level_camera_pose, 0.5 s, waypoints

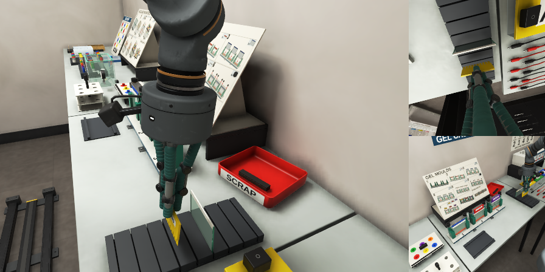R -50 302 322, -11 99 -5, 81 6 -59, 8. Base. Camera 399, 1 47 88, 100 -2 0
R487576330489599495581506441008 B500500500

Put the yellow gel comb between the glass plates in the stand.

R479563355492600496581505442000
